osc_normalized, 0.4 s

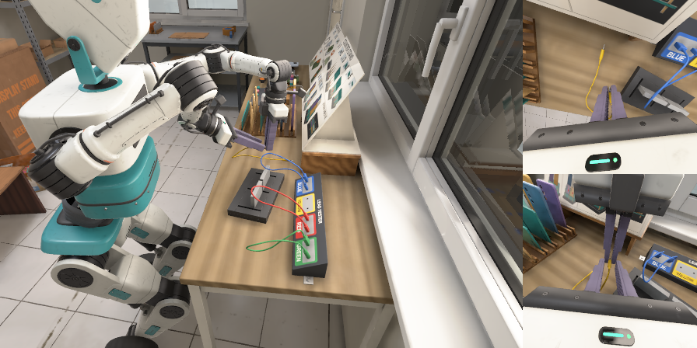R 469 130 99, 81 20 -55, 24 -97 0, 26. L 503 139 89, -11 -3 -99, 24 -97 0, 7. Base. Camera 417 -762 657, 5 79 -61, 100 -7 0

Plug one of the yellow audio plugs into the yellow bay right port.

[0.023, 0.010, -0.050, -0.004, -0.008, -0.001, 0.60, 0.000, 0.000, 0.000, 0.000, 0.000, 0.000, 1.00, 0.000, 0.000, 0.000]
